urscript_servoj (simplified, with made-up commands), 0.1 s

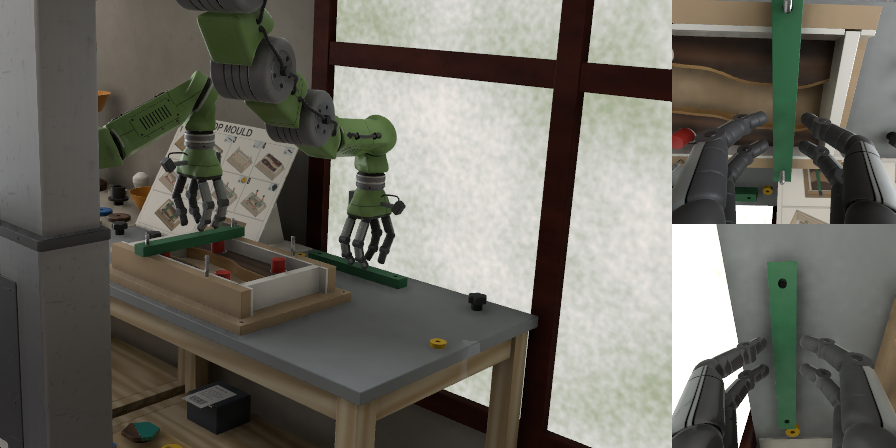R joints -15 34 13 36 149 101 -15, 603 -53 820, 0 0 -100, -100 0 0, 36, tips 18 -26 146, 18 26 147, -18 26 146, -18 -26 147. L joints -6 -29 33 110 118 150 35, 342 170 896, 1 0 -100, 0 100 0, 36, tips 18 26 147, 18 -26 147, -18 -26 147, -18 26 147. Torso joints 783. Base. Camera -748 -1203 1333, 71 66 -24, 68 -73 4
right: servoj([-0.2698, 0.5945, 0.2324, 0.6319, 2.5989, 1.7554, -0.2684])
right: rq_move(182)
right: set_thumb([0.018, -0.026, 0.146])
right: set_index([0.018, 0.026, 0.147])
right: set_middle([-0.018, 0.026, 0.146])
right: set_ring([-0.018, -0.026, 0.147])
left: servoj([-0.1074, -0.5044, 0.5702, 1.9237, 2.0644, 2.6163, 0.6040])
left: rq_move(181)
left: set_thumb([0.018, 0.026, 0.147])
left: set_index([0.018, -0.026, 0.147])
left: set_middle([-0.018, -0.026, 0.147])
left: set_ring([-0.018, 0.026, 0.147])
set_torso([0.783])
set_base([0.000, 0.000, 0.0000])

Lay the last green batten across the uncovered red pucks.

right: servoj([-0.2693, 0.6095, 0.2104, 0.6183, 2.6120, 1.7272, -0.2563])
right: rq_move(181)
right: set_middle([-0.018, 0.027, 0.146])
right: set_ring([-0.018, -0.027, 0.147])
